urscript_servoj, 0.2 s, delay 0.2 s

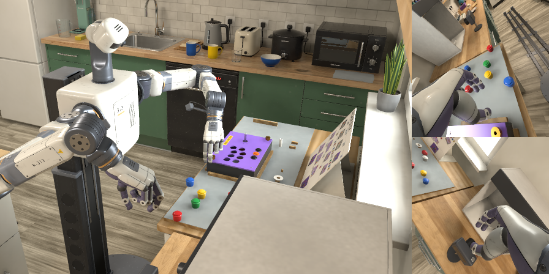R joints 97 95 -65 105 103 -84 -8, 421 -480 318, 0 0 -100, 94 35 0, 35, tips 15 22 124, 23 72 126, 6 72 125, -10 41 66, -21 39 60. L joints 79 62 -82 128 94 -54 -15, 409 126 126, 2 -3 -100, -23 97 -3, 44, tips 15 -17 124, 24 -76 125, 6 -76 125, -10 -40 66, -21 -39 60. Torso joints 700. Camera 796 -1181 897, -26 85 -45, 95 31 2
servoj([1.6848, 1.6627, -1.1315, 1.8289, 1.8034, -1.4680, -0.1336]) # right
rq_move(163) # right
set_thumb([0.015, 0.022, 0.124]) # right
set_index([0.023, 0.072, 0.126]) # right
set_middle([0.006, 0.072, 0.125]) # right
set_ring([-0.010, 0.041, 0.066]) # right
set_little([-0.021, 0.039, 0.060]) # right
servoj([1.3863, 1.0901, -1.4367, 2.2288, 1.6386, -0.9394, -0.2615]) # left
rq_move(137) # left
set_thumb([0.015, -0.017, 0.124]) # left
set_index([0.024, -0.076, 0.125]) # left
set_middle([0.006, -0.076, 0.125]) # left
set_ring([-0.010, -0.040, 0.066]) # left
set_little([-0.021, -0.039, 0.060]) # left
set_torso([0.700])

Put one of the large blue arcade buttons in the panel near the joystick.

servoj([1.6817, 1.6663, -1.1359, 1.8349, 1.8028, -1.4598, -0.1329]) # right
rq_move(161) # right
set_thumb([0.016, 0.021, 0.125]) # right
set_index([0.024, 0.073, 0.126]) # right
set_ring([-0.010, 0.041, 0.065]) # right
servoj([1.3378, 0.9300, -1.5006, 2.2967, 1.5334, -0.9406, -0.2471]) # left
set_thumb([0.016, -0.017, 0.124]) # left
set_middle([0.006, -0.077, 0.125]) # left
set_ring([-0.010, -0.041, 0.066]) # left
set_torso([0.702])
